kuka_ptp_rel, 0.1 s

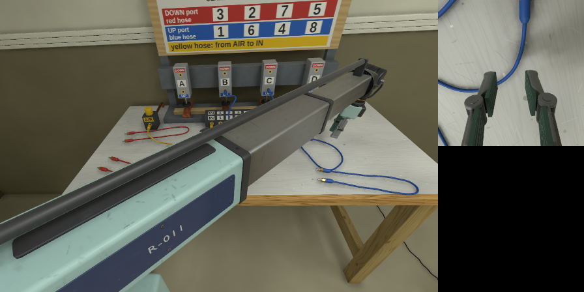R joints 47 87 249 249 9 -92 -120, 715 -661 74, 5 17 -98, 96 -29 0, 32. Torso joints 715. Base. Camera 27 -236 563, 78 4 -62, 2 -100 -5

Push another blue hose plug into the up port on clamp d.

PTP_REL {A1 0.03, A2 -0.41, A3 0.4, A4 0.4, A5 3.03, A6 -1.32, A7 0.04}
